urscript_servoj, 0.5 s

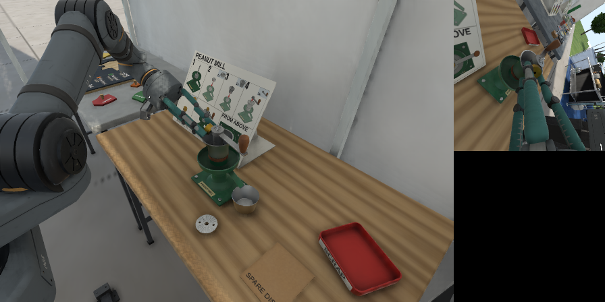R joints -11 -41 63 71 -82 114 17, 568 142 187, 23 -85 -47, 12 -46 88, 35. Torso joints 766. Base. Camera 252 -338 573, 49 60 -63, 77 -64 -1
servoj([-0.1843, -0.7201, 1.1023, 1.2343, -1.4393, 1.9898, 0.3043])
rq_move(185)
set_torso([0.766])
set_base([0.000, 0.000, 0.0000])

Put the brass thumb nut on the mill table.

servoj([-0.1856, -0.7191, 1.1031, 1.2331, -1.4392, 1.9905, 0.3036])
rq_move(206)
